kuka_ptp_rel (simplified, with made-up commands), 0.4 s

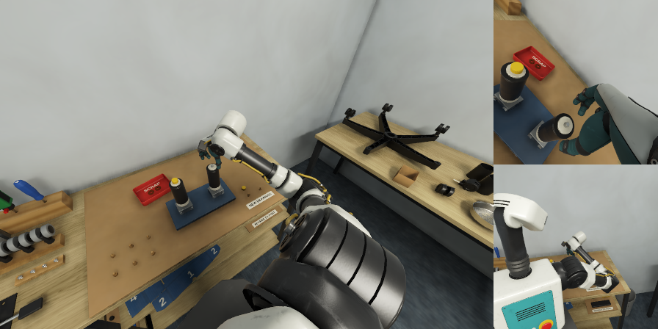R joints 14 48 119 42 -85 21, 477 -386 228, 0 0 -100, 100 -1 0, 59, tips 15 6 125, 22 90 127, 5 70 119, -10 41 66, -22 39 59. Torso joints 336. Base. Head -51 42. Camera 64 -70 701, 43 -57 -70, -78 -62 3

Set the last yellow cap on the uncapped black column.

GRIP(71.2)
SET_thumb({thumb_x -0.1, thumb_y -9.6, thumb_z -1.8})
SET_index({index_x -3.8, index_y 7.9, index_z -2.5})
SET_middle({middle_x 0.5, middle_y -13.5, middle_z -30.1})
